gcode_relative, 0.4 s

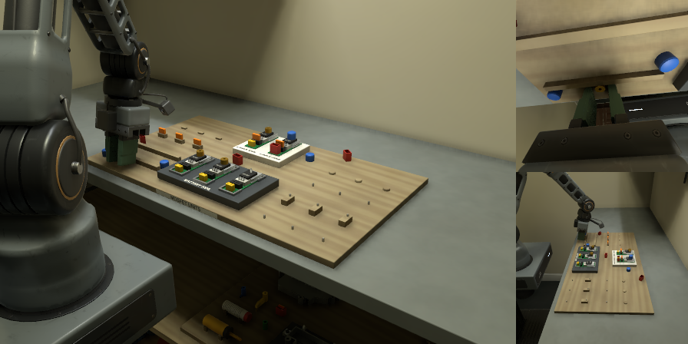R 355 209 31, -22 0 -98, 2 -100 0, 22. Base. Camera -215 -549 426, 72 54 -43, 59 -81 -2

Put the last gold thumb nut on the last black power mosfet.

G91 G1 X0.0 Y0.0 Z0.0 A0.0 B0.0 C0.0 S0.2
